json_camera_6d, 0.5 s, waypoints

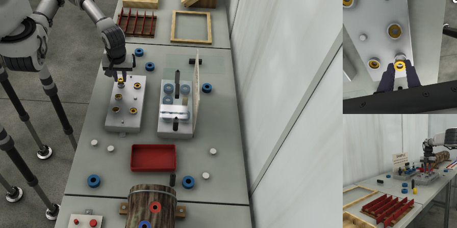R -206 -144 1225, -4 52 85, -100 -2 -3, 23. Base. Camera 968, 4 -62 -78
{"arm": {"position": [-0.206, -0.144, 1.225], "rotation": [-0.002, 0.853, -0.523, -0.999, -0.023, -0.034], "gripper": 0.023}, "base": [0.000, 0.000, 0.000]}

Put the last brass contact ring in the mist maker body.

{"arm": {"position": [-0.208, -0.142, 1.234], "rotation": [0.002, 0.857, -0.515, -0.999, -0.018, -0.035], "gripper": 0.019}, "base": [0.000, 0.000, 0.000]}
